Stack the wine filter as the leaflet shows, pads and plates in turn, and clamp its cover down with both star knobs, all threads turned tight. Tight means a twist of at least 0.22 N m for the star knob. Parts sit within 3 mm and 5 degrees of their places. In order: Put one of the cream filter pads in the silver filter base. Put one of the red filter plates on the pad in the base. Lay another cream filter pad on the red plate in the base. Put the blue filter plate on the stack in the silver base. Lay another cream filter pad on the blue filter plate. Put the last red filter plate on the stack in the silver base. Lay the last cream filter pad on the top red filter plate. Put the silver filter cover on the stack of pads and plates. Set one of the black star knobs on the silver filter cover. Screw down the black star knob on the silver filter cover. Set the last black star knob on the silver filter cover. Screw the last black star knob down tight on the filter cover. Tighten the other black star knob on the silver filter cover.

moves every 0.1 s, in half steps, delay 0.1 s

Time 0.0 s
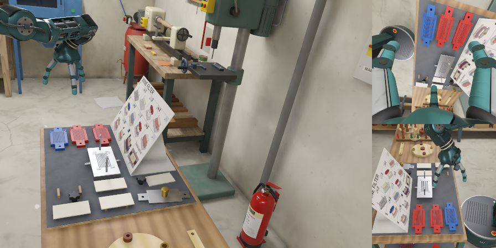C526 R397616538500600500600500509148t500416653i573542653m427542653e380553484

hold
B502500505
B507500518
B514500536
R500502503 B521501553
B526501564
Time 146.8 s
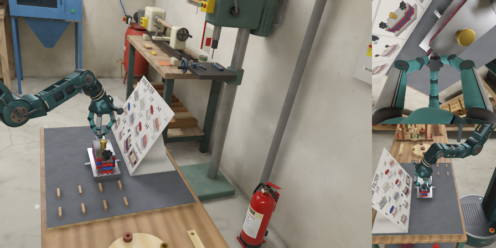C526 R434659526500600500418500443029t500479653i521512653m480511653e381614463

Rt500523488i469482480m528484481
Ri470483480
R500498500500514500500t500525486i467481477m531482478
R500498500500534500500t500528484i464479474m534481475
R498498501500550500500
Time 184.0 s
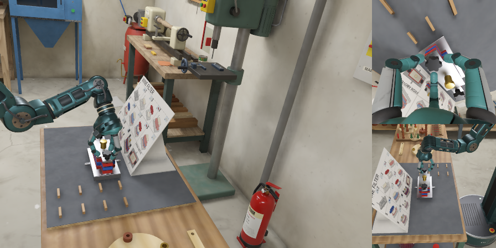C526 R449659490500600500418500557047t500468652i528516652m473516652e387615456

R501500497500386500500
R502500499500394500500
R502500499502432499500
R502500499502472499500
R500500500
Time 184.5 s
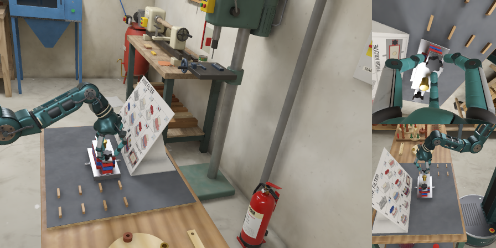C526 R449659490500600500404500473047t500468652i528516652m473516652e381620447

hold
hold
hold
R499500498t500506500i496498500m505497500
Rt500511500i491495500m509495500
Rt500512500i491495500m510494500
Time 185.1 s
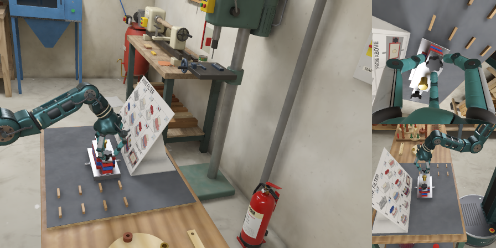C526 R449659490500600500404500470042t500471653i526515652m475514652e381620447

R500500500500502500500t500512500i490494500m510494500
Rt500502499i499500500m506497500
Rt500512494i486492493m514492492
Rt500523487i473484482m527485481
R500502500500502500500t500531481i465480473m535480472
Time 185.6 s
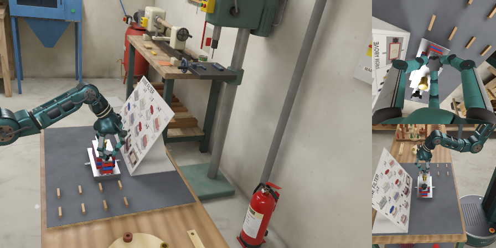C526 R449659490500600500404500471029t500477653i520512652m481511653e381620447

Rt500530482i466480474
R499500498500504500500i466480475m534481474
R499498498500518500500t500529483
R499498498498532501500
R500500500498542501500
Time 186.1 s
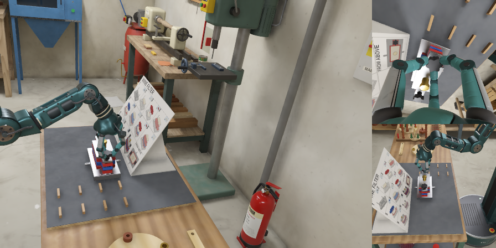C526 R449659490500600500402500479027t500478652i520511652m482511652e381620447

R497498499500544500500
R497498499500544500500
R499500498500542500500
R497498499500542500500
R497498499500544500500
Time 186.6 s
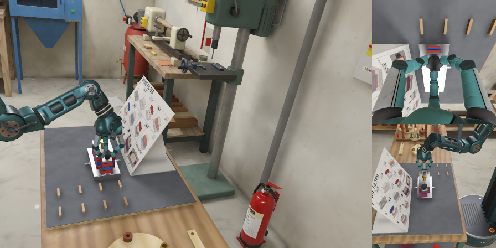C526 R449659490500600500401500515027t500478652i520511652m482511652e383619451

R497498499498544501500
R497498499498544501500
R497498499500544500500
R497498499500544500500
R497498499500544500500
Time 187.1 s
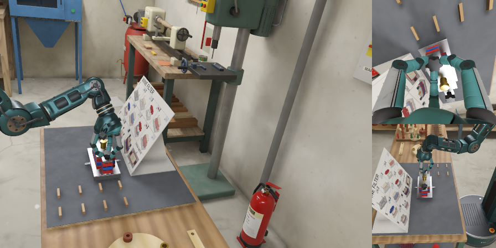C526 R449659490500600500414500550027t500478652i520511652m482511652e385616455

R497498499498542501500
R497498499498542501500
R497498499500542500500
R497498499501528502500
hold
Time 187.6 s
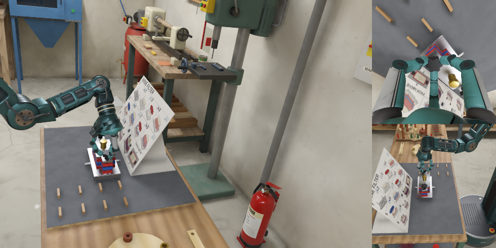C526 R449659490501600500436501577027t500478652i520511652m482511652e389613459

R499498498500500500500
hold
hold
hold
hold
R497498499500512500500
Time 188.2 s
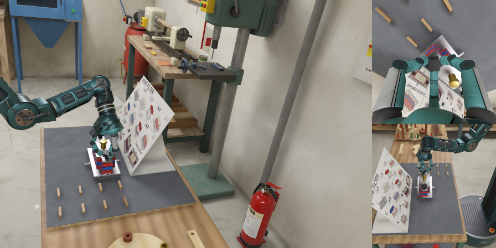C526 R449659490501600500435500576027t500478652i520511652m482511652e389613459

R497498499500520500500
R497498499500524500500
R499498498500526500500
R499498498500520500500
hold
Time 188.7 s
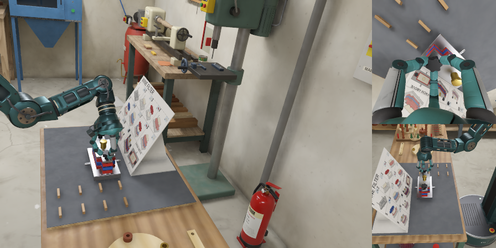C526 R449659489501600500444501583028t500478652i520512652m481511652e390611460

hold
Rt500523488i474484483m528484482
Rt500508497i490494496m510494496
Rt500499500i500500501m500500501
Rt500499500i501500500m499500500
R500500500t500499499i501501499m499500499
Rt500499499i501501499m499500499
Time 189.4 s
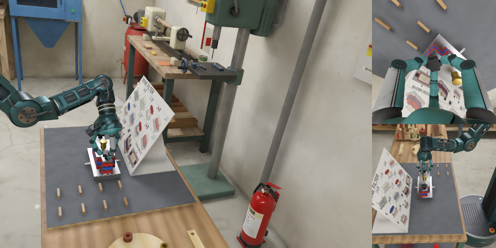C526 R449658489501600500446501584033t500475653i522512653m479512654e391611460

Rt500495499i504503499m496503499
Rt500492500i507504500m493504499
Rt500494500
Ri502501500m497502500
hold
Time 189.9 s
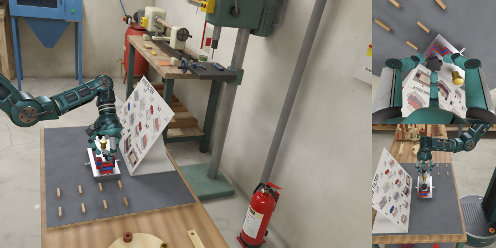C526 R449659489501600500447501585047t500468652i528516652m473516652e391611460

Ri499499500
Rt500501500m501500500
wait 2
R498480501t500496500i504502500m497502500
R496458498499496496500t500490500i508505500m492505500
R485432493500488486500t500486500i512507500m488507500
R471420486499480477500
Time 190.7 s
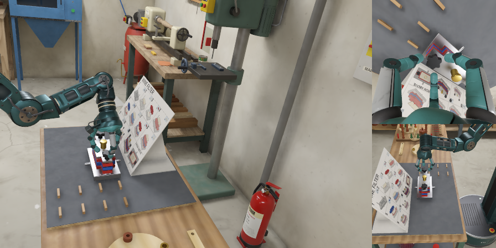C526 R449654489502600500447501585055t500464652i531518652m469518652e391611461

R456414475498476470500
R446418464496476466500
R442432462496478466500
R447448466496480469500
R456464472497484475500
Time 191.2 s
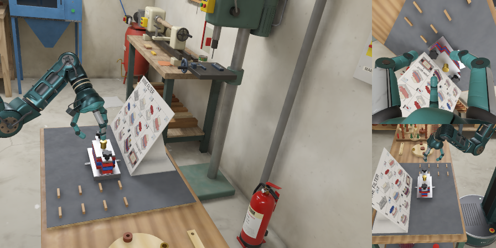C526 R439634483527596501434518573076t500454652i540523652m460523652e377620454

R468476478499490481500
R484488487
R495496496498498497500
hold
hold
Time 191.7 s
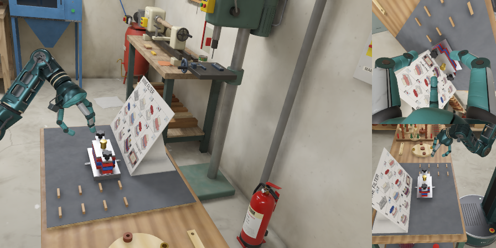C526 R432629478541591503432528567076t500454652i540523652m460523652e368624447

hold
hold
hold
hold
hold
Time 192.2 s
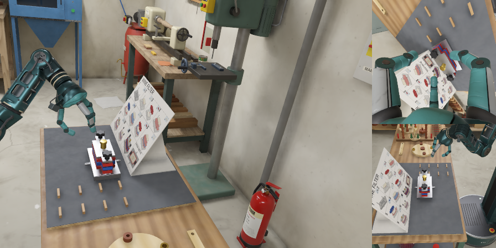C526 R432629478541591502432529567076t500454652i540523652m460523652e368624447

hold
hold
hold
hold
hold
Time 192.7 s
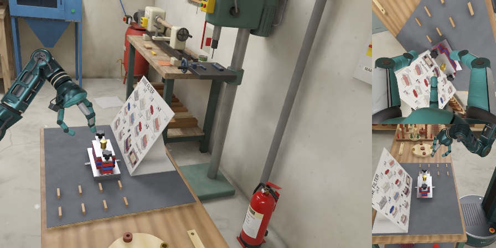C526 R432629478541591502432529567076t500454652i540523652m460523652e368624447

hold
hold
hold
hold
hold
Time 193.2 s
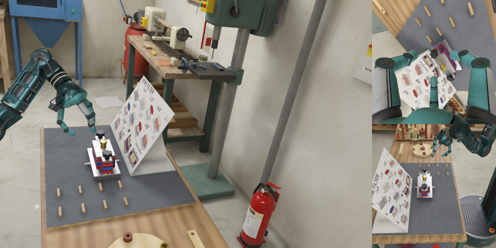C526 R432629478541591502432529567076t500454652i540523652m460523652e368624447

done
